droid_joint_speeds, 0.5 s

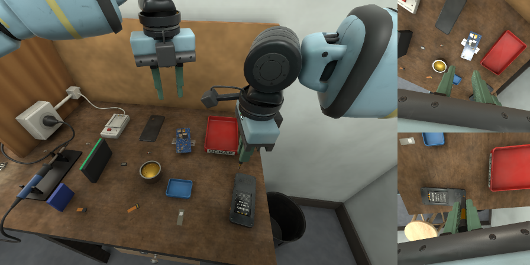R joints 141 22 -97 101 104 -86 159, 489 -56 103, 0 1 -100, 99 15 0, 12. L joints 143 25 -88 82 104 -101 79, 567 122 196, 0 0 -100, 35 -94 0, 32. Torso joints 267. Base. Head 8 45. Camera 236 11 410, 70 10 -71, 14 -99 0

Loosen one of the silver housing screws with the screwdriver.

[-0.03, -0.01, -0.05, 0.01, -0.04, 0.06, 0.02, 1.00, 0.00, 0.00, 0.00, 0.00, 0.00, 0.00, 0.00, 0.70, 0.000, 0.000, 0.000, 0.000, 0.00, 0.00]
